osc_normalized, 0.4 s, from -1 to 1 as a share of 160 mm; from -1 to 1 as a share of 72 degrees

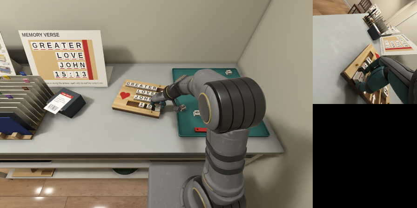R 447 151 43, 11 -2 -99, 24 97 0, 12, tips 13 21 104, 14 55 105, 6 37 53. Base. Head 0 53. Camera 14 159 634, 61 0 -79, 0 -100 0

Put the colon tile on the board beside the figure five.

[0.000, 0.072, -0.029, -0.016, -0.065, -0.001, 1.00, 0.000, 0.000, 0.000, 0.000, 0.000, 0.000, 0.000, 0.000, 0.000, 0.000, 0.000, 0.000, 0.000, 0.000]
